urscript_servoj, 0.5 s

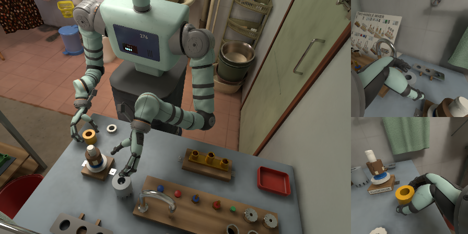R joints 4 13 -22 129 21 -64 89, 444 -67 29, 31 75 -59, 92 -39 0, 52, tips 13 7 105, 18 71 106, 3 71 105. L joints 32 26 -25 126 25 -103 139, 547 134 122, 59 -52 -62, -65 -76 0, 69, tips 13 2 105, 18 -80 105, 3 -80 105. Torso joints 181. Base. Camera 788 353 689, -65 -15 -75, -32 94 9
servoj([0.0679, 0.2217, -0.3888, 2.2536, 0.3683, -1.1160, 1.5571]) # right
rq_move(91) # right
set_thumb([0.013, 0.007, 0.105]) # right
set_index([0.018, 0.071, 0.106]) # right
set_middle([0.003, 0.071, 0.105]) # right
servoj([0.5617, 0.4498, -0.4293, 2.2074, 0.4428, -1.8002, 2.4343]) # left
rq_move(37) # left
set_thumb([0.013, 0.002, 0.105]) # left
set_index([0.018, -0.080, 0.105]) # left
set_middle([0.003, -0.080, 0.105]) # left
set_torso([0.181])
set_base([0.000, 0.000, 0.0000])

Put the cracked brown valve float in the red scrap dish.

servoj([0.0723, 0.2222, -0.3938, 2.2452, 0.3629, -1.1114, 1.5617]) # right
rq_move(170) # right
set_thumb([0.014, 0.021, 0.104]) # right
set_index([0.017, 0.060, 0.105]) # right
set_middle([0.004, 0.063, 0.104]) # right
servoj([0.6008, 0.3934, -0.6005, 2.1828, 0.3758, -1.7154, 2.4242]) # left
rq_move(64) # left
set_thumb([0.013, -0.001, 0.105]) # left
set_index([0.018, -0.076, 0.105]) # left
set_middle([0.003, -0.076, 0.105]) # left
set_base([0.000, 0.000, 0.0002])
